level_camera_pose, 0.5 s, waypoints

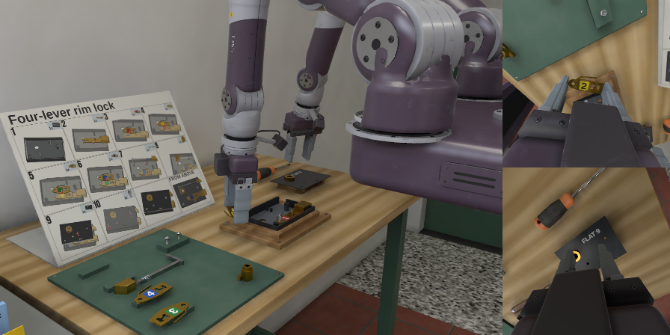R 132 349 1281, -10 97 21, 89 -1 46, 46. L -25 358 903, -5 100 7, -29 -8 95, 65. Base. Camera 424, 0 29 96, 100 -1 0
R533587570490597521589499546046 L494589476495600507471492595065 B500500500

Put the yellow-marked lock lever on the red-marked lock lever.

R533587570490597520589500546046 L510589491498600505530496595055 B501500500
